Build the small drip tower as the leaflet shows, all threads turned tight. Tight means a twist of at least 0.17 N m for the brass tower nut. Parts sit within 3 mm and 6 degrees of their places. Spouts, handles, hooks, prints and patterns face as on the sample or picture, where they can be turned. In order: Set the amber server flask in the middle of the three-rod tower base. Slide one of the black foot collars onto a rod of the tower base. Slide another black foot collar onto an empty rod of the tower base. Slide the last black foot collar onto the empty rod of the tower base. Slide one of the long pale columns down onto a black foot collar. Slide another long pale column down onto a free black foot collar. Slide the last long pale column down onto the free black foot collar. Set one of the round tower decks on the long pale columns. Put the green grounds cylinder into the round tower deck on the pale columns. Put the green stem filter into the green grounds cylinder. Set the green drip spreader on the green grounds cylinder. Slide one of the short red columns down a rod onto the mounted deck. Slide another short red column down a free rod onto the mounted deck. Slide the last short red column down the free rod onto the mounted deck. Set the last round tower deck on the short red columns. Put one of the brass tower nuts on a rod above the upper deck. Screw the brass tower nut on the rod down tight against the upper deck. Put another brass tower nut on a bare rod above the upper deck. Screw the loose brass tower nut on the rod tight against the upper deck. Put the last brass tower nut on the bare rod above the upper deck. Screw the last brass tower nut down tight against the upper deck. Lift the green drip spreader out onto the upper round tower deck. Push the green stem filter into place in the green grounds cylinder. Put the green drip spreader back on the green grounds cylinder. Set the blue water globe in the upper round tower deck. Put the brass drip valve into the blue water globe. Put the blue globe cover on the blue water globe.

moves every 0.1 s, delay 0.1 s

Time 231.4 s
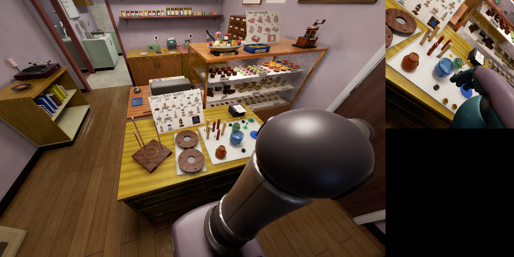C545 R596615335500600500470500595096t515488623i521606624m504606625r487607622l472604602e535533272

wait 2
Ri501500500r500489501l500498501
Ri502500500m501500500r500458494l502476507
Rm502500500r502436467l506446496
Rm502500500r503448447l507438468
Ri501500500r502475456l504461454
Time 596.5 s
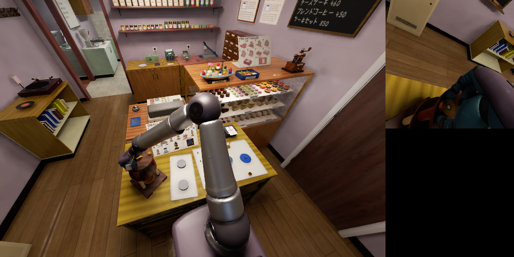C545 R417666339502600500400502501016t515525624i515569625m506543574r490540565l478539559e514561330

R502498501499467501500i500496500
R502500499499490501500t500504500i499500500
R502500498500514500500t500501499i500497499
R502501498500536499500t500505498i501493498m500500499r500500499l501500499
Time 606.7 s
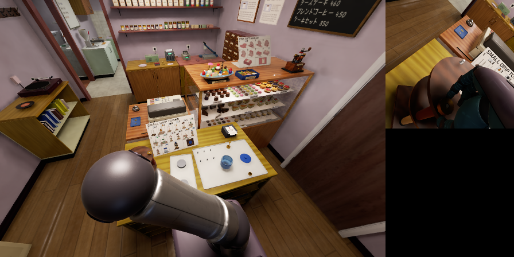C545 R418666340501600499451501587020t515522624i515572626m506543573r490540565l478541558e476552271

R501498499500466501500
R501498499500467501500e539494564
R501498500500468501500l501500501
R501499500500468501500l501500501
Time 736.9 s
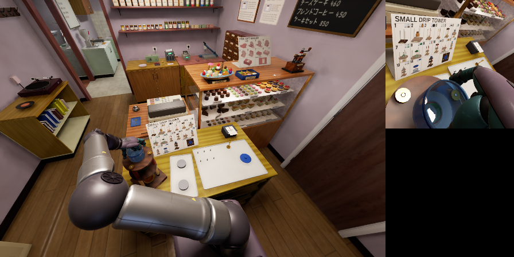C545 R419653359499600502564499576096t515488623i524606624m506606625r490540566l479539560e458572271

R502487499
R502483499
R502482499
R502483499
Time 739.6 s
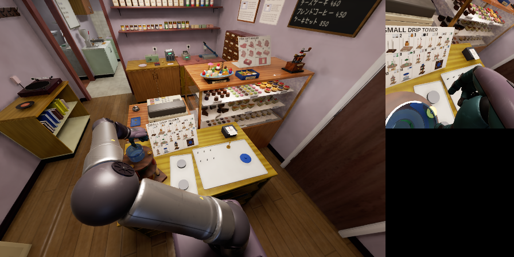C545 R436640366499600502560499580030t515516625i515578626m506544574r490540566l479539559e469558271

R561512525t500509500i500493500
R562516526500497500500t500501500i500496499
R561518526t501509498i501488497m500500498r500500498l500500499
R561520525500498500500t500502499i500496499m500500501r499500500l500501500
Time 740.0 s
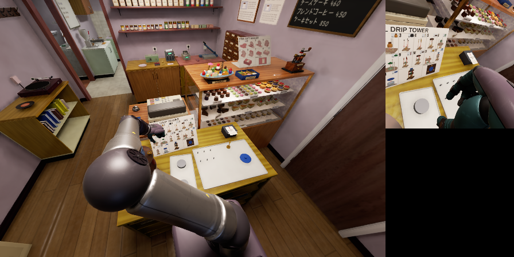C545 R454643374499600502558499582017t515524625i515569626m506543574r490540566l479539559e473555275

R560521525500498500500t501511498i501489498m500500499r500500498l500500499
R560523525t500499501i499506501m500500501r500500501l500500501
R559524525
R559524525500499500500m500500501
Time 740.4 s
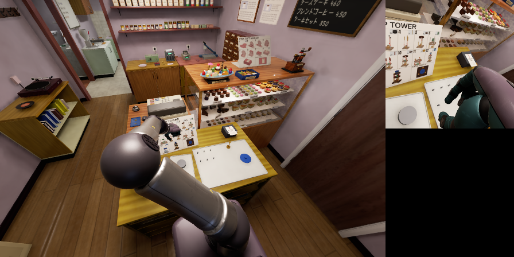C545 R476652384499600501555500583008t515530624i516562624m506543573r490540565l479539559e476554286

R559524525i500503501
R559525525500499500500
R559525525501499500500
R558525525
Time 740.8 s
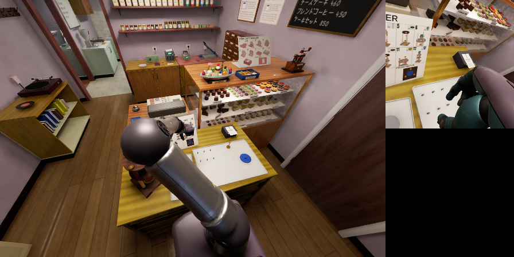C545 R493659392499600501555500584014t515526624i515568626m506543574r490540566l479539560e479555295

R558525525
R558525525500499500500
R559526525
R559526525
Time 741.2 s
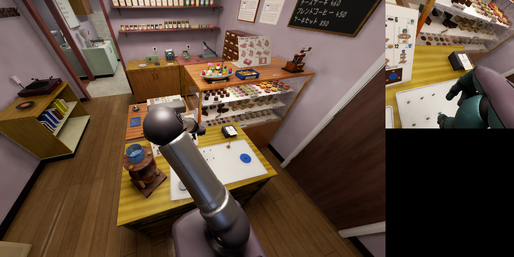C545 R512668400499600501554500584014t515526624i515568626m506543574r490540566l479539560e486558310

R559525526
R558525525501499500500
R558525526
R558525525501498500500
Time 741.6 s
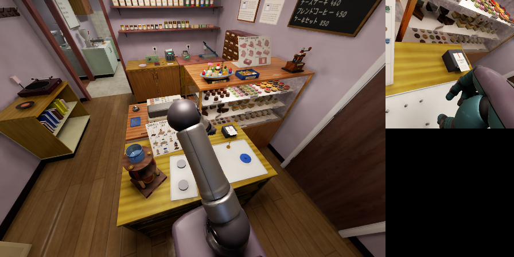C545 R531677409500600500553500585014t515526624i515568626m506543574r490540566l479539560e499562325

R558526525
R558525526500498500500
R557526526500498500500
R557526526500497500500
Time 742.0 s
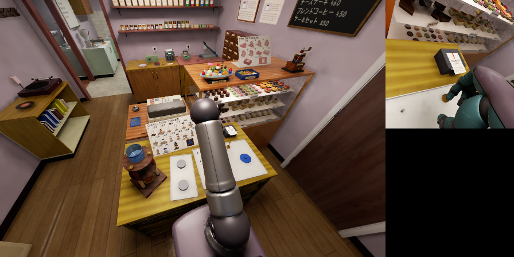C545 R551686418500600501551500586014t515526624i515568626m506543574r490540566l479539560e516569337

R556528525500497500500
R554530524501497500500
R552533523501497500500
R547535521501496500500
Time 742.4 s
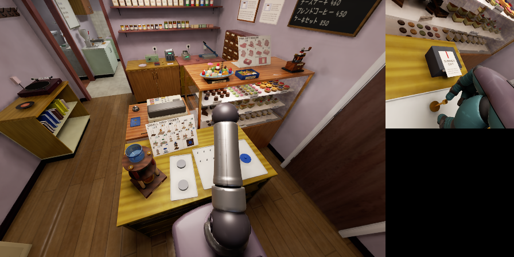C545 R569696427500600500548500588014t515526624i515568626m506543574r490540566l479539560e536580345

R540537518500496500500
R530534513500496500500
R520529508
R511520504
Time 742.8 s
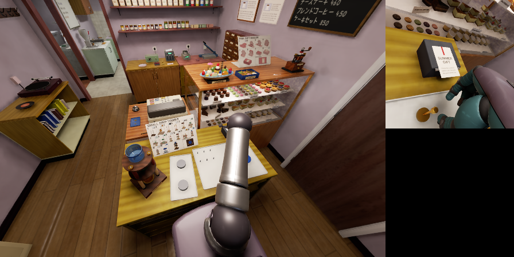C545 R584708434499600499544501590014t515526624i515568626m506543574r490540566l479539560e552595348

R504510502501499500500
R501503500
hold
hold
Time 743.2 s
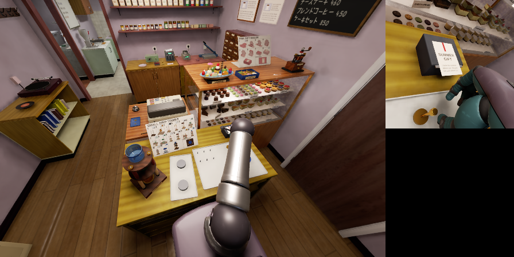C545 R587714435499600500543500590014t515526624i515568626m506543574r490540566l479539560e557600348

hold
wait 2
R498499498
R497499498
hold
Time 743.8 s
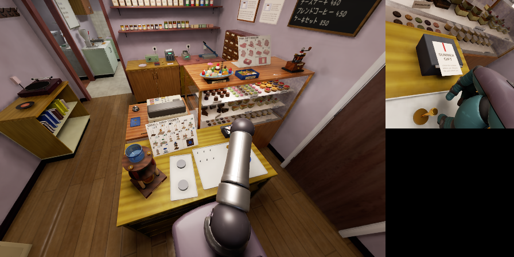C545 R586714435499600500543500590014t515526624i515568626m506543574r490540566l479539560e556600349

hold
hold
R500503499
R500509499
R500515499
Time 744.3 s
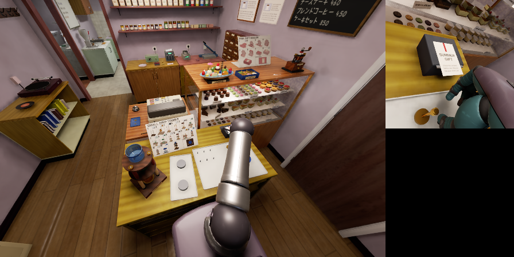C545 R586714435499600500543500590014t515526624i515568626m506543574r490540566l479539560e556600349

R500519499
R500520499
R500520499
R500515499
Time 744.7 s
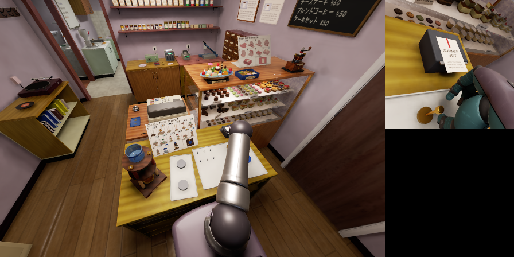C545 R586720435499600500543500590014t515526624i515568626m506543574r490540566l479539560e556605350

R499510499
R499505499
R499502499
hold
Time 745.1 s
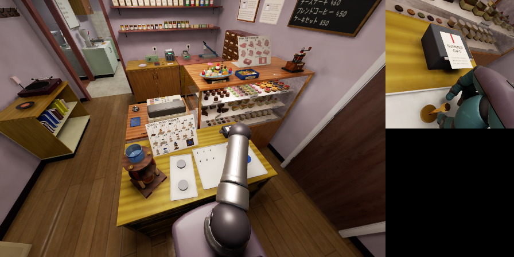C545 R586725435499600500543500590014t515526624i515568626m506543574r490540566l479539560e556609350

Rt500506500i500494500
hold
Rt500506500i500494500
Rt500505500i501494500
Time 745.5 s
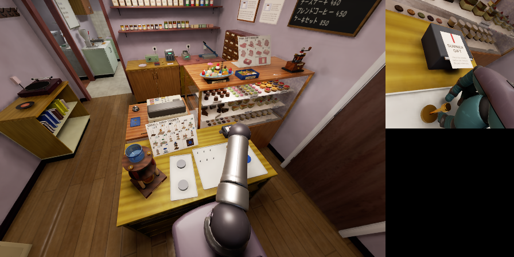C545 R586725435499600500543500590008t515530625i515564626m506543574r490540566l479539560e556610350

Rt500504500i501494500
Rt500502500i501494500
Rt500504498i500495498
Rt501511496i501489495m500500498r500501498l500500498
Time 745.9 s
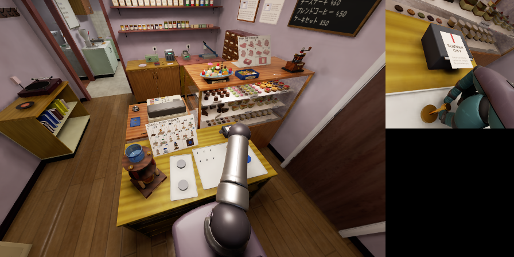C545 R586725435499600500543500590003t515533625i516559627m506543574r490540566l479539560e556610350

Rt502518494i503484493m500500497r500500497l501500497
Rt502518494i503484494
R500497499m500500497r500500497l501501497
R499492499m500500497r500500497
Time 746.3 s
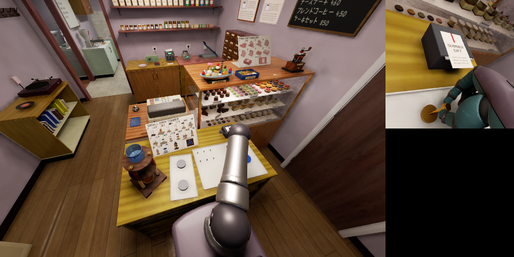C545 R586725435499600500543500590001t515534624i517558625m506544572r490540563l479539557e556610350

R498486498m500500497l501500498
R494474497500499500500m500500497r500500497l500500498
R488465494500498500500
R479455491500496500500m500500497r500501497l500500498
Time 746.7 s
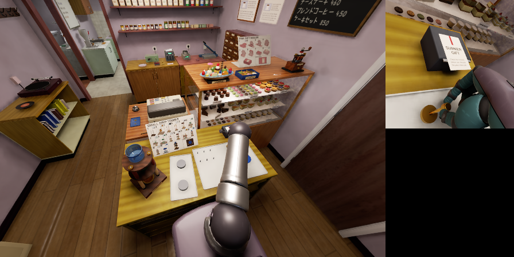C545 R585720434499600500542500591001t515535624i517558626m506544568r490540560l479540554e555603349

R470450488500496500500
R461448485500495500500m500500497r500501498l500501498
R456449482500495501500
R452451481500495501500
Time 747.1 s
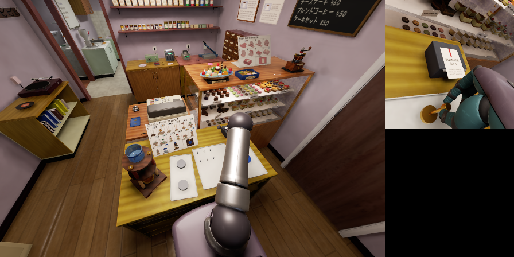C545 R577706432500600500539500592001t515535624i517558626m506544565r490541558l479540553e550590347

R451453479500496501500m500501498r499501499l500501499
R450454479500497500500
R449456478500497500500
R448457478500497500500
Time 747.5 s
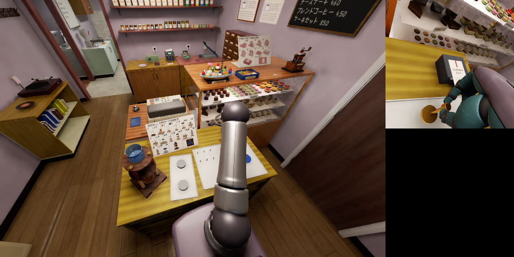C545 R561690425499600501534500594002t515535624i517558626m506545563r490542556l478541551e539573341

R448458477500497501500
R447458477499497501500
R447459476
R446459476499498500500
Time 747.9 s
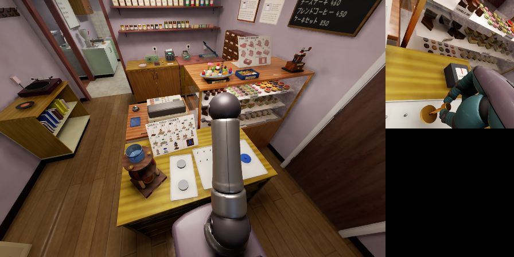C545 R543676418498600501531499595002t515535624i517558626m506545563r490542556l478542551e526560331

R447460476500498500500e467474462
R447460476500498500500e471477461
R447461475
R446462475
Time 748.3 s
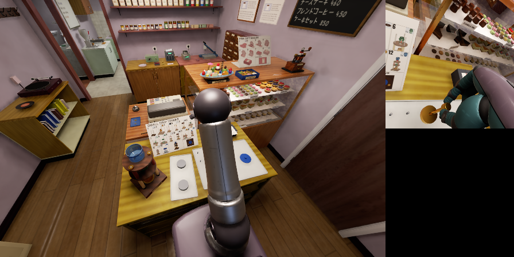C545 R523661410498600501528500596002t515535624i517558626m506545563r490542556l478542551e512549315

R446463474500499500500
R446464474
R446464473499499500500t503516494r500501499
R446465473499499500500
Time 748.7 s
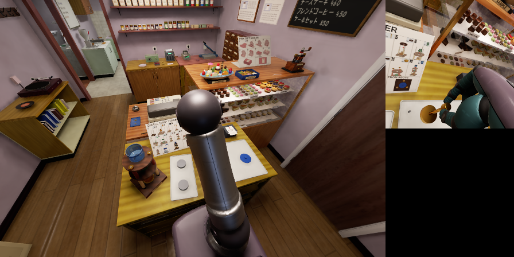C545 R507650402498600501527499596002t515535624i517558626m506545563r490542556l478542551e506544304

R445465473
R445467473
R445468472
R445469472
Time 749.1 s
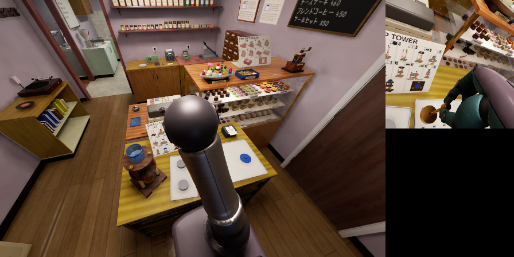C545 R485637392499600500527500596002t516535624i517558626m506545563r490543556l478542551e501541289

R444470471
R444471471
R443473470
R443475470
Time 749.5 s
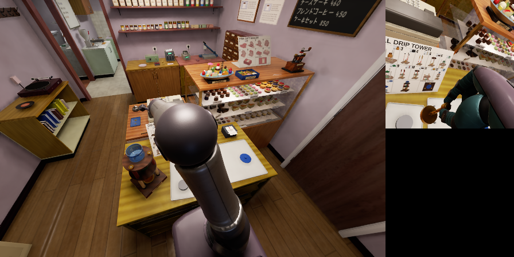C545 R469628384499600500527500596002t516535624i517558626m506545563r490543556l478542551e500540284

R442477469500500499500
R442480469
R441483468
R441490468
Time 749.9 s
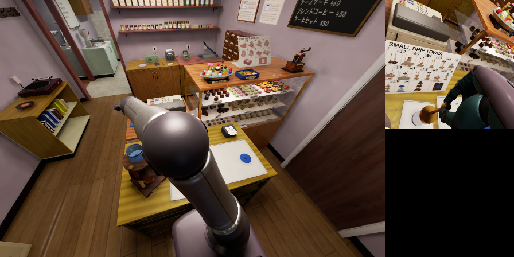C545 R449620374499600501527499596001t516535624i517558626m506545563r490543556l478542551e496541280

R443495469499500500500
R448504472
R456511475
R468517481
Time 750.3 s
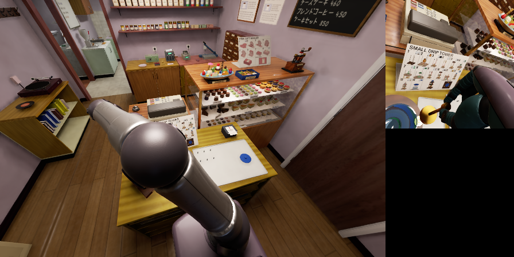C545 R429618364500600500527500596001t516535624i517558626m506545563r490543556l478542551e488545278

R479519487
R489518493
R496514496
R500508498
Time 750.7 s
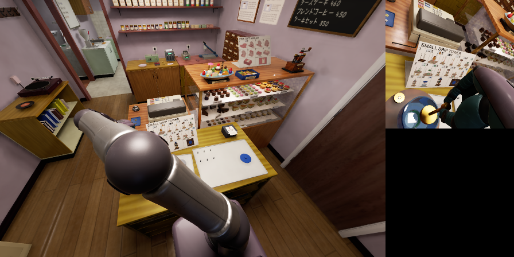C545 R419625359500600500527500596001t516535624i517558626m506545563r490543556l478542551e482549278

R502503499
hold
hold
hold
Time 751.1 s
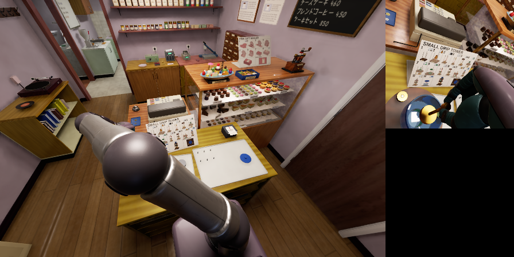C545 R419627359500600500527500596001t516535624i517558626m506545563r490543556l478542551e481549278

hold
R503499499
R504499499t502515495i502483493
hold
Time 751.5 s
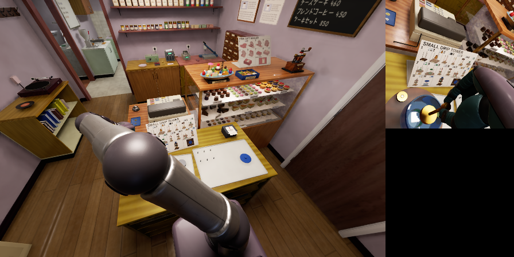C545 R419627359500600500527500596001t516535624i517558626m506545563r490543556l478542551e481549278

hold
hold
R502500500
R502503500501500500500
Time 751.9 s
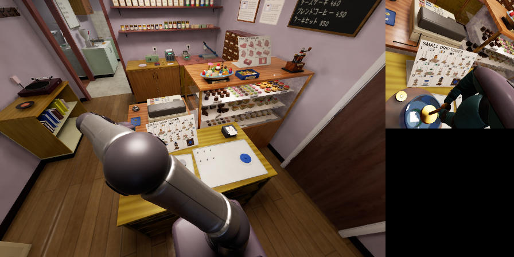C545 R419627359500600500527500596002t516535624i516558625m506545563r490543556l478542551e481549278

R502507500502500501500
R501511499
R501517499
R501522499
